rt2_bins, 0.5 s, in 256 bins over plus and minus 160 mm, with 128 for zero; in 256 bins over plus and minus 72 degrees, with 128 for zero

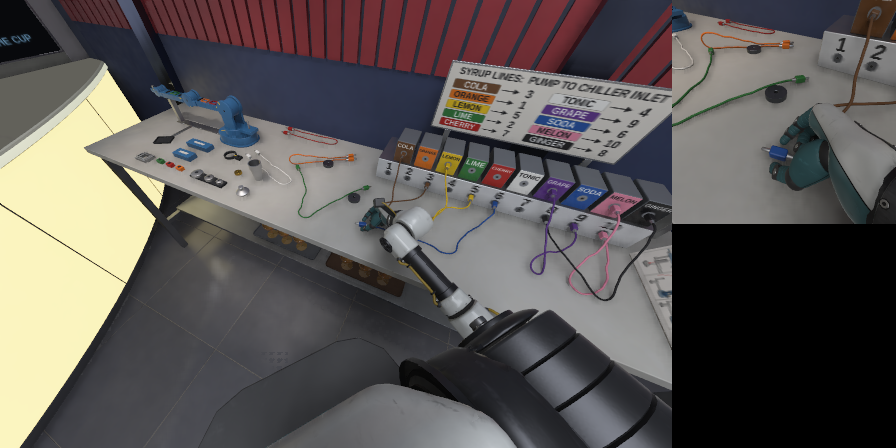R 484 -342 15, 35 46 -82, 80 -60 0, 16, tips 14 25 124, 15 69 126, 6 43 74, -10 40 66, -21 39 59. Base. Head -25 48. Camera 77 -38 600, 58 -28 -76, -42 -91 1

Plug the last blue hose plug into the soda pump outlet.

0 128 128 128 128 128 128 243 128 134 128 129 120 128 128 128 128 128 128 128 128 128 128 128 128 128 128 128
